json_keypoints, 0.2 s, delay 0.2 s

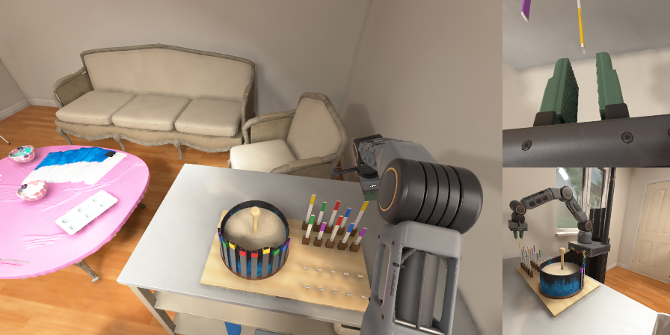R 590 -119 1009, 1 -32 -95, 100 1 1, 20. Base. Camera 23 180 1574, 74 12 -66, 16 -99 0
{"arm": {"points": [588.6, -80.6, 1122.9, 569.8, -119.3, 1009.1, 610.1, -119.0, 1009.5]}, "base": [0.0, 0.0, 0.000]}

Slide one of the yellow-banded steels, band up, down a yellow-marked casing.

{"arm": {"points": [586.8, -81.8, 1094.3, 577.8, -120.5, 980.6, 598.2, -120.4, 980.8]}}
